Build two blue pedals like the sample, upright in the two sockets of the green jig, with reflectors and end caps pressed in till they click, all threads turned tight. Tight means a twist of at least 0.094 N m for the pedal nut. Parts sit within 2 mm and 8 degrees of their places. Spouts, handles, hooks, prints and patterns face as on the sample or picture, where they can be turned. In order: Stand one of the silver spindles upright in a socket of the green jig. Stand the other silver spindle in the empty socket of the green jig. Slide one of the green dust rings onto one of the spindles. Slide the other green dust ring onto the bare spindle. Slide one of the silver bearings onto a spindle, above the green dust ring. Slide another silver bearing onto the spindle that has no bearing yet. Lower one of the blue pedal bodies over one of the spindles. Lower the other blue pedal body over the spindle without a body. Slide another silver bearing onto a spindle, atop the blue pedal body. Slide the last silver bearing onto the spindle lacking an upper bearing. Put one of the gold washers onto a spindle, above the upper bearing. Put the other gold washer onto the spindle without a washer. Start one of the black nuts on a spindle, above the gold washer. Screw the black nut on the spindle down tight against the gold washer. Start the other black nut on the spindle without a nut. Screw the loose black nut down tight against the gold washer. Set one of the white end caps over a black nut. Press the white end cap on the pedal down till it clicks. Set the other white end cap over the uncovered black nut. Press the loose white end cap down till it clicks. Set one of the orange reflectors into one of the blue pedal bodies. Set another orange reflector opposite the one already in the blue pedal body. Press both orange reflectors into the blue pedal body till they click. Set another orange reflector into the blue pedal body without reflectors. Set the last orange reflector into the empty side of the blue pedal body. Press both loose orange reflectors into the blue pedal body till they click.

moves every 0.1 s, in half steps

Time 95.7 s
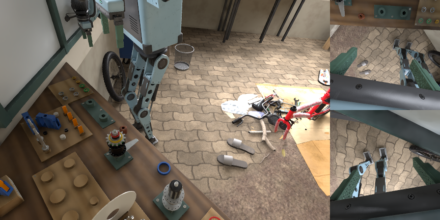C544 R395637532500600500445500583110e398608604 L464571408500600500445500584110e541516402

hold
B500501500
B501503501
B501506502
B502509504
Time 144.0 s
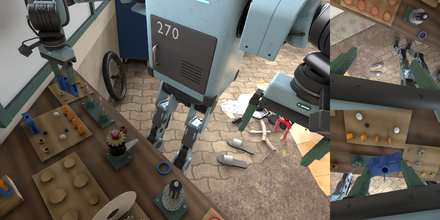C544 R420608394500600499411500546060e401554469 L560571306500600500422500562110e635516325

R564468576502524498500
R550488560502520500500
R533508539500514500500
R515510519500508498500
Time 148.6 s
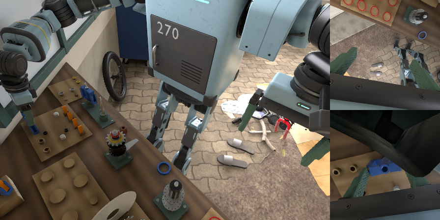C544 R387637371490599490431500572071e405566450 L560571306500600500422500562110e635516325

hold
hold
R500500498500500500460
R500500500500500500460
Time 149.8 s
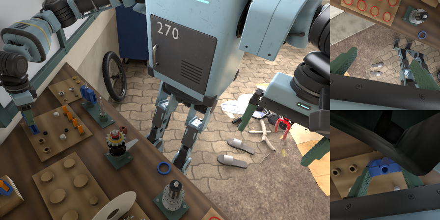C544 R387637371490599490431500572060e405567450 L560571306500600500422500562110e635516325

R510476502
R524452507500496500500
R546438513500494502500
R565440522500494500500e489472528
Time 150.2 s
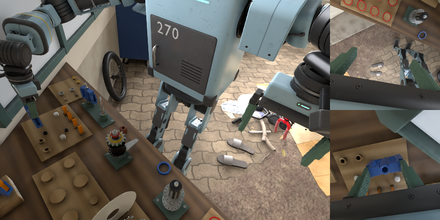C544 R392629372490599490429500571060e404564453 L560571306500600500422500562110e635516325

R579440525500494500500
R583446525500494500500
R587452525502494500500
R587454525502494498500
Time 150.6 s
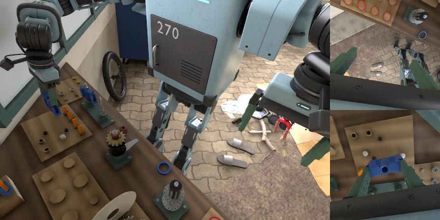C544 R412616377490599489426500567060e402559458 L560571306500600500422500562110e635516325

R589458527500494498500
R591462527500492500500
R593464527500492500500
R595466527500494500500e499490478
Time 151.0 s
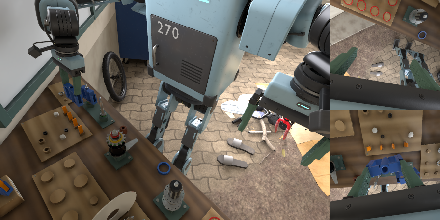C544 R429608382491599489423500564060e402558458 L560571306500600500422500562110e635516325

R593472527502494498500
R589482527502494498500
R569496520500494500500
R544508511500496500500
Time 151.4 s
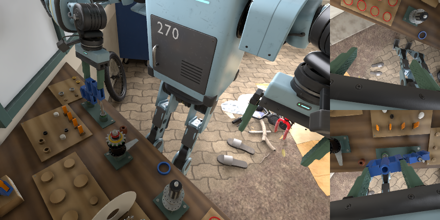C544 R449605387491599489420500560060e403558451 L560571306500600500422500562110e635516325

R520508505
R506504502
hold
R500500500
hold
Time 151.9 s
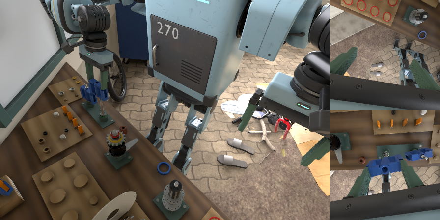C544 R450606388492599489420500560060e403559450 L560571306500600500422500562110e635516325

hold
hold
R500510500
R502520500
R502530500
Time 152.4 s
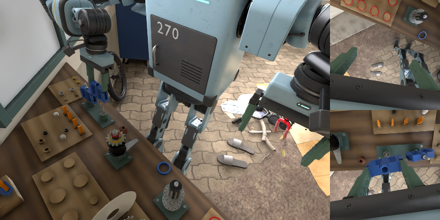C544 R451608388492599489420500560060e403560450 L560571306500600500422500562110e635516325

R500536498
R500546498
R500554500
R500562500
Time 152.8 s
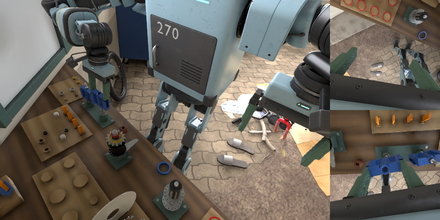C544 R451617387492599489420500560060e405565451 L560571306500600500422500562110e635516325

R500564500
R500552500
R500536500500500500511
R500518500e500502500
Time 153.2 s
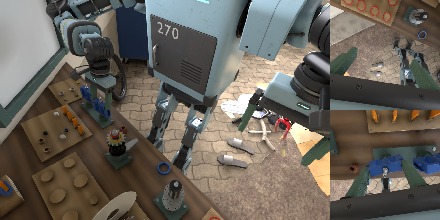C544 R451629388492599489420500560071e406571453 L560571306500600500422500562110e635516325

R500506500e498496500
hold
hold
hold
R498472508500504498500
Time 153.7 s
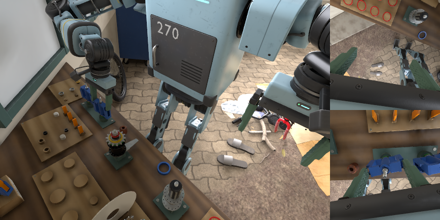C544 R450629387492599489420500560071e406570453 L560571306500600500422500562110e635516325

R491442520502506498500
R471428537504508498500
R448434554504510498500
R430454566504512496500
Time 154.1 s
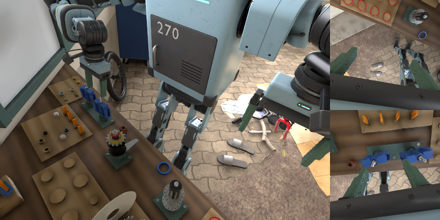C544 R445616395492599491423500564071e403562462 L560571306500600500422500562110e635516325

R420476571504512496461
R414498573504512496500
R412516571504512496500
R416530565506512496500
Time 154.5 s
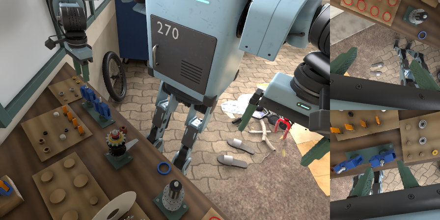C544 R427615411495600494430501571043e404554486 L560571306500600500422500562110e635516325

R418540563504512498500
R422554560504512498500
R428566554504512496500
R439580544504512496500
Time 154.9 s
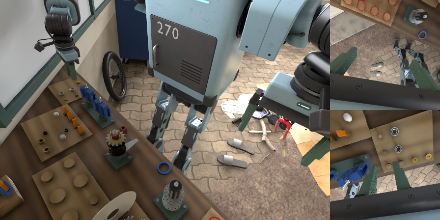C544 R411626424498600498436500577032e409550499 L560571306500600500422500562110e635516325

R453588535502512496500
R471578521502508498500
R488560512502506498500e496512488
R498532504
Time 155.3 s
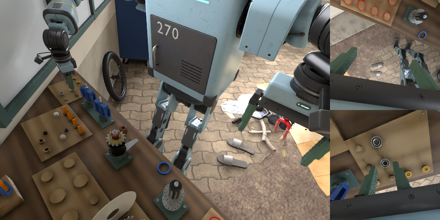C544 R404641429500600500441500581032e409553498 L560571306500600500422500562110e635516325

hold
hold
hold
hold
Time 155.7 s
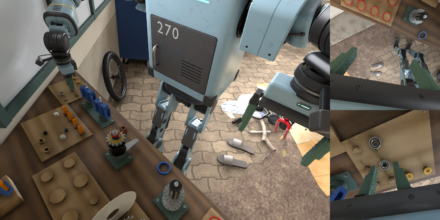C544 R404643430500600500442500581032e409553498 L560571306500600500422500562110e635516325

R500512498
R500522498
R500520498
R500510500
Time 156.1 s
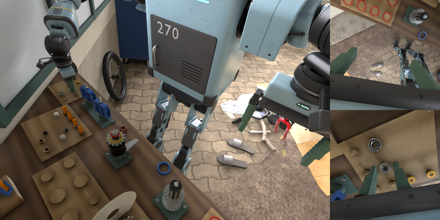C544 R404647429500600500442500581032e409555497 L560571306500600500422500562110e635516325

hold
hold
R500500500500500500468
hold
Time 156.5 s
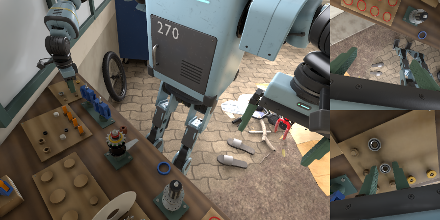C544 R404647429500600500442500581023e409555497 L560571306500600500422500562110e635516325

hold
hold
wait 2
R502476500
R504450496
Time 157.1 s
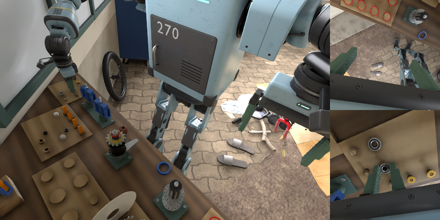C544 R404647429500600500442500581020e409554497 L560571306500600500422500562110e635516325

R514428488
R527420479
R541420469
R551430462
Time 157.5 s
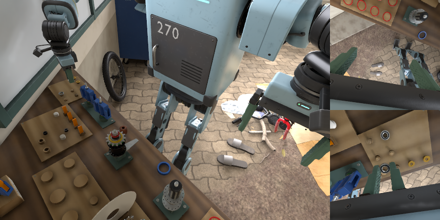C544 R409629425500600500442500581020e409551498 L560571306500600500422500562110e635516325

R561440454
R566452450
R570464448e482516435
R570474448e482516429
